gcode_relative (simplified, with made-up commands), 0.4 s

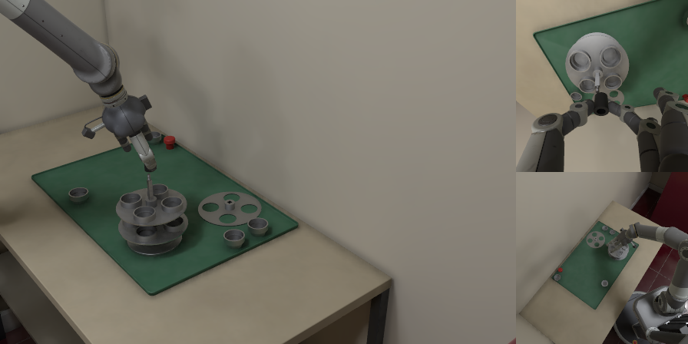R 600 33 243, 32 14 -94, -27 96 5, 19, tips 0 -23 175, 30 96 176, 0 19 177, -30 95 176. Base. Camera 653 -1401 999, 13 86 -49, 99 -15 0

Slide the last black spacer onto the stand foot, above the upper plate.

G91 G1 X-2.3 Y-7.3 Z-0.6 A0.0 B0.0 C0.0 S4.3
